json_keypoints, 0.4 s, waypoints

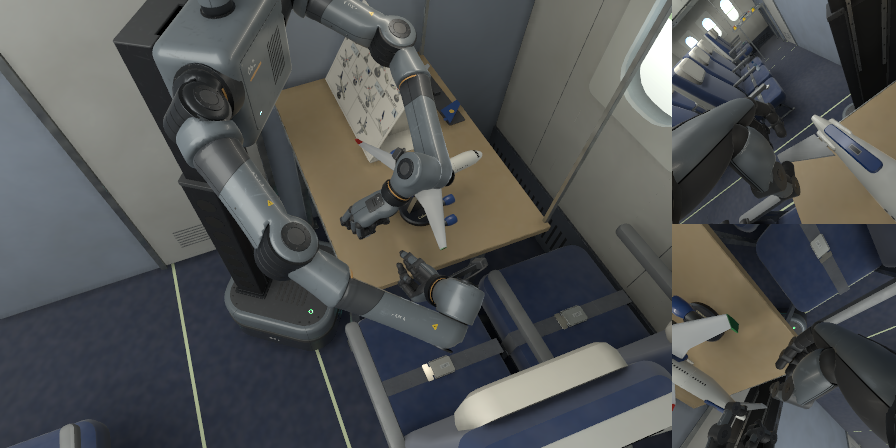R 490 -218 996, -74 65 -15, 11 -10 -99, 19, tips 17 29 124, 25 65 124, 6 65 124, -13 40 67. L 383 -155 1004, 0 2 -100, 85 53 1, 21, tips 18 -20 108, 26 -72 109, 6 -44 74, -13 -40 66. Base. Camera 530 -736 1939, -20 51 -84, 96 27 -6
{"right": {"points": [579.6, -295.7, 1013.1, 488.2, -215.5, 1014.9, 492.4, -219.5, 976.2], "thumb": [17.1, 29.1, 123.9], "index": [25.1, 64.6, 124.2], "middle": [5.6, 64.9, 124.1], "ring": [-13.1, 40.2, 67.1]}, "left": {"points": [383.1, -157.1, 1124.2, 400.2, -144.2, 1004.4, 365.7, -166.0, 1004.1], "thumb": [17.7, -20.4, 107.8], "index": [26.2, -71.8, 109.4], "middle": [5.6, -43.6, 74.2], "ring": [-13.1, -40.5, 66.2]}, "base": [0.0, 0.0, 0.000]}

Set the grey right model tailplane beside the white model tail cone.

{"right": {"points": [579.5, -295.6, 1013.1, 488.1, -215.4, 1015.3, 492.3, -219.4, 976.0], "thumb": [17.1, 28.5, 123.0], "index": [24.9, 64.7, 124.2], "ring": [-13.1, 40.2, 67.2]}, "left": {"points": [382.3, -157.6, 1143.2, 399.6, -144.5, 1023.4, 364.6, -166.6, 1023.1], "thumb": [17.8, -20.4, 107.7], "index": [26.2, -71.9, 109.3], "middle": [5.6, -43.9, 74.8], "ring": [-13.3, -40.7, 65.9]}}
